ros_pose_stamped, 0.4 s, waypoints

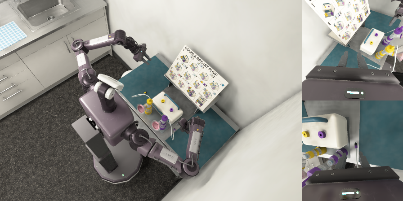R 430 -283 141, 2 33 -94, 6 -94 -33, 39. L 522 192 358, 41 -56 -72, -87 -48 -12, 29. Base. Camera -127 -434 1553, 34 28 -90, 74 -66 7
right_pose: {position: {x: 0.4299, y: -0.2833, z: 0.1409}, orientation: {x: -0.985, y: -0.030, z: -0.015, w: 0.168}}
right_gripper: {position: 0.0389}
left_pose: {position: {x: 0.5219, y: 0.1920, z: 0.3579}, orientation: {x: 0.788, y: -0.489, z: 0.346, w: 0.140}}
left_gripper: {position: 0.0289}
base: {forward: 0.0000, left: 0.0000, turn_left: 0.000}

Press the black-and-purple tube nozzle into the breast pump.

right_pose: {position: {x: 0.4297, y: -0.2825, z: 0.0911}, orientation: {x: -0.985, y: -0.030, z: -0.015, w: 0.168}}
left_pose: {position: {x: 0.5216, y: 0.1912, z: 0.3082}, orientation: {x: 0.788, y: -0.489, z: 0.346, w: 0.140}}
base: {forward: -0.0001, left: 0.0002, turn_left: 0.001}
